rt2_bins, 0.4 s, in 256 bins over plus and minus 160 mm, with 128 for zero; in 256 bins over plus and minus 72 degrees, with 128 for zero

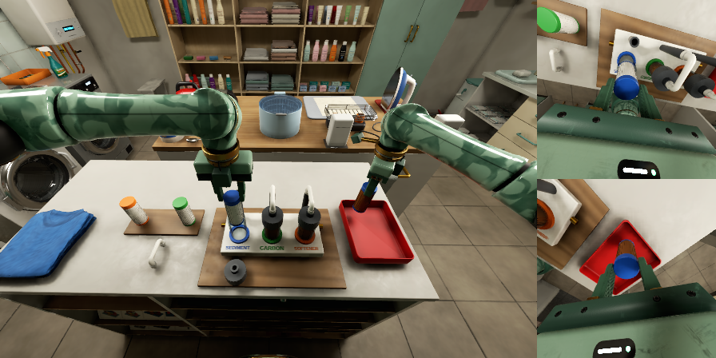R 527 -298 155, -1 -1 -100, 86 -52 0, 40. L 436 92 220, 0 0 -100, -1 -100 0, 41. Base. Head 0 45. Camera 125 0 589, 71 1 -71, 1 -100 0

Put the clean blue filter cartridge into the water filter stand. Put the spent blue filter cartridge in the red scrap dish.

0 129 131 108 128 128 128 184 129 128 86 128 128 128 183 128 128 128 128 128
